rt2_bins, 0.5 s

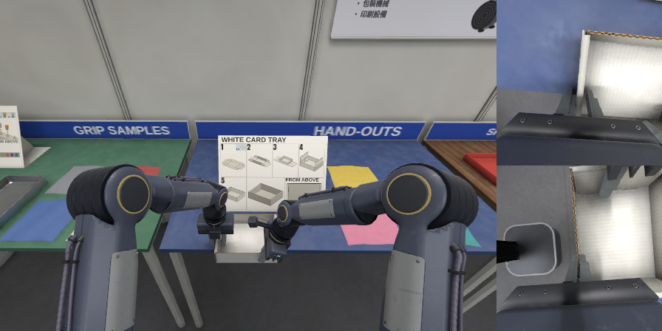R 469 -44 832, -1 34 -94, 100 0 -1, 2. L 529 102 825, -1 0 -100, 0 -100 0, 26. Base. Camera 61 0 1511, 80 0 -61, 0 -100 0

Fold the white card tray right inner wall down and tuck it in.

0 128 128 128 128 128 128 255 131 128 151 128 128 128 194 128 128 128
